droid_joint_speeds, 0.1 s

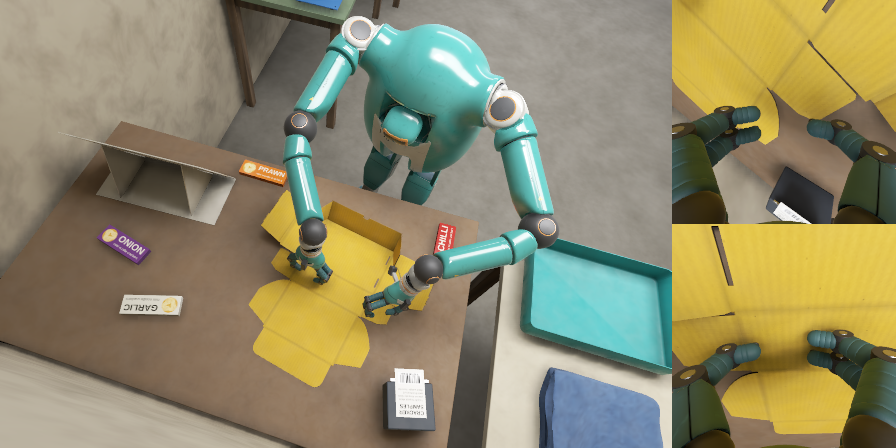R joints 89 18 -80 48 79 -70 -47, 602 -17 4, 13 2 -99, -12 99 0, 46, tips 0 -32 129, 12 30 130, -12 31 130. L joints 64 60 -57 91 65 -55 -1, 598 227 48, 43 -21 -88, -57 69 -45, 45, tips 0 32 129, 12 -31 131, -12 -31 130. Torso joints 463. Base. Camera 948 247 1146, -42 -22 -88, -56 83 5

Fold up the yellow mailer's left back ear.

[0.00, 0.00, 0.00, 0.00, 0.00, 0.00, 0.00, 0.56, 0.000, 0.000, 0.000, 0.000, 0.000, 0.000, 0.000, 0.000, 0.000, 0.00, 0.00, 0.00, 0.00, 0.00, 0.00, 0.00, 0.64, 0.000, 0.000, 0.000, 0.000, 0.000, 0.000, 0.000, 0.000, 0.000, 0.000, 0.000, 0.000, 0.00]
